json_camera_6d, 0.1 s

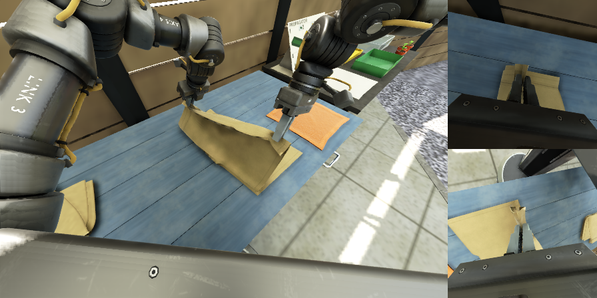R 146 -35 400, -25 80 55, -71 23 -66, 4. L -145 -199 635, -36 30 89, 76 -45 46, 6. Base. Head 5 52. Camera 1312, 0 -61 -79
{"right": {"position": [0.146, -0.035, 0.400], "rotation": [0.653, 0.558, -0.512, -0.715, 0.229, -0.661], "gripper": 0.004}, "left": {"position": [-0.145, -0.199, 0.635], "rotation": [-0.535, -0.842, 0.064, 0.765, -0.451, 0.461], "gripper": 0.006}, "base": [0.000, 0.000, 0.000], "head": [0.087, 0.908]}

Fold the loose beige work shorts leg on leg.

{"right": {"position": [0.177, -0.043, 0.432], "rotation": [0.655, 0.563, -0.504, -0.701, 0.202, -0.684], "gripper": 0.006}, "left": {"position": [-0.129, -0.201, 0.652], "rotation": [-0.535, -0.843, 0.057, 0.765, -0.454, 0.457], "gripper": 0.007}, "base": [0.000, 0.000, 0.000], "head": [0.087, 0.907]}
